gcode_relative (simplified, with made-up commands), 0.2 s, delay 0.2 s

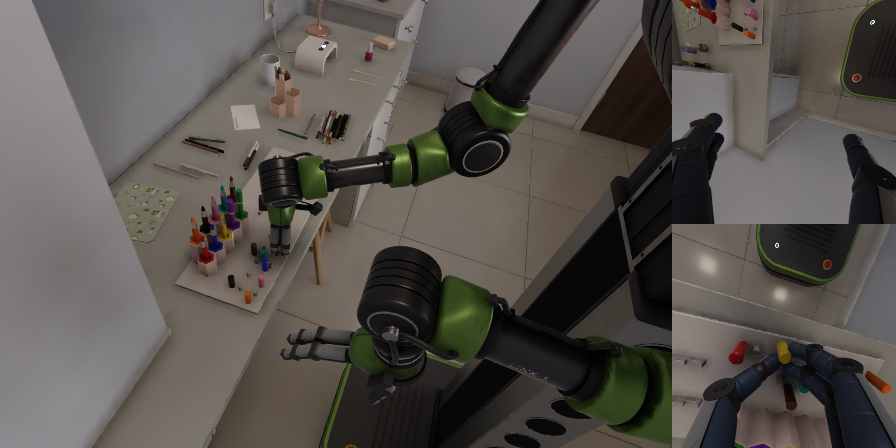R 458 -82 40, -4 11 -99, -35 93 12, 3, tips 0 -11 145, 12 13 147, -12 5 145. L 246 222 206, 47 0 -88, -88 0 -47, 126, tips 0 75 145, 12 -74 147, -12 -74 147. Base. Camera 231 463 785, 13 -65 -75, -95 -31 11

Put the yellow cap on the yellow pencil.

T1 G91 G1 X1.3 Y0.7 Z14.4 A0.0 B0.0 C0.0 S0.0
T1 M100 (middle) 0.0 -1.2 0.2
